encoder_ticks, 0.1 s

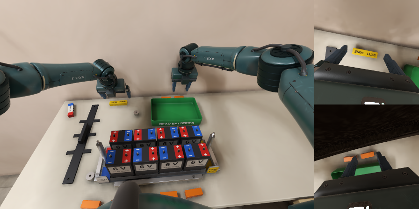R joints 94 23 -112 50 -81 64 -147, 665 -232 68, 24 -1 -97, -11 -99 -2, 57. L joints 95 9 -120 54 -86 49 42, 678 85 55, 43 -5 -90, -12 -99 0, 108. Torso joints 350. Base. Head -10 42. Camera 111 -15 485, 73 -13 -67, -17 -98 0
3113,2312,769,2621,1131,2779,378,57,3124,2156,684,2666,1065,2606,2527,108,350,0,0,2048,1934,2526

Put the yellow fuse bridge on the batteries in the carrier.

3113,2312,769,2622,1131,2778,379,57,3088,2148,678,2645,1053,2579,2535,108,350,0,0,2048,1934,2526
